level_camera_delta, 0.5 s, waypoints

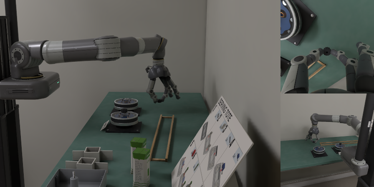R 98 442 1871, 4 100 0, 84 -3 55, 22, tips 0 -24 175, 30 98 175, 0 21 178, -30 99 175. Base. Camera 519, 0 22 98, 100 0 0

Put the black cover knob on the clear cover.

R408476500500456502485t500511496i500496501m500483494r500496501 B500500500
